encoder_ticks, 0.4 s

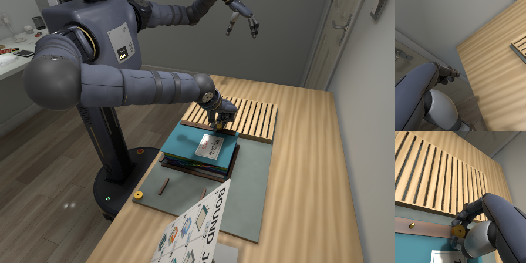R joints 107 49 -121 104 111 -35 -24, 522 -144 94, 1 -1 -100, 41 91 0, 15, tips 15 31 124, 24 60 125, 6 63 125, -10 42 56, -22 42 51. L joints 59 62 -30 116 65 -97 37, 513 325 249, 0 0 -100, -100 0 0, 96, tips 15 12 123, 21 -106 124, 4 -106 125, -12 -107 122, -28 -104 102. Torso joints 634. Base. Camera 633 -724 578, -23 72 -65, 96 29 -2
3264,2601,677,3234,3314,1648,1779,15,15,31,124,24,60,125,6,63,125,-10,42,56,-22,42,51,2724,2749,1709,3365,2782,942,2468,96,15,12,123,21,-106,124,4,-106,125,-12,-107,122,-28,-104,102,634,0,0,2048

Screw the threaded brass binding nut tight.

3349,2575,575,3337,2906,1695,2440,0,18,58,113,21,48,120,6,50,119,-10,43,55,-21,42,51,2724,2749,1708,3365,2781,943,2468,96,15,12,123,21,-106,124,4,-106,125,-12,-107,122,-28,-104,102,635,0,0,2048
